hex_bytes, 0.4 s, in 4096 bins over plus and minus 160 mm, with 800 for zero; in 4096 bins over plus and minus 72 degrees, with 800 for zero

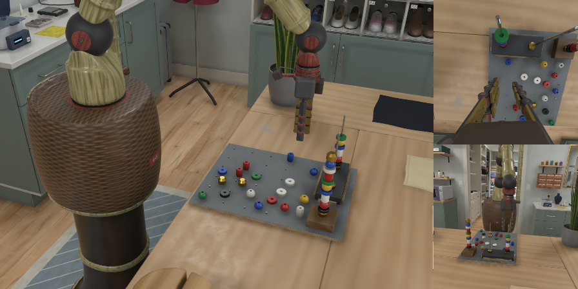R 243 681 1159, 1 100 0, -26 0 -97, 33. Base. Camera 833, 0 53 85, 100 0 0

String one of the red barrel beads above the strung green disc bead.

30090CA367FF7FB660C21800800800
